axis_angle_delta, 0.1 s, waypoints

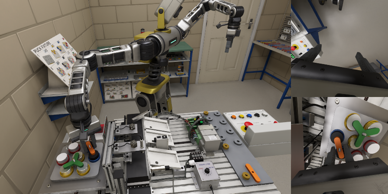R 68 -691 974, 0 0 -100, -40 -92 0, 25. L 397 244 1162, 0 0 -100, 0 100 0, 110. Base. Camera 516 -956 1485, -46 71 -53, 85 52 -4

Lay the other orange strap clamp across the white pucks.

right position: 0.0 0.0 2.9; rotation: 0.21 0.44 0.87 0.5
left position: 0.0 0.0 0.0
base: 0.0 0.0 0.0
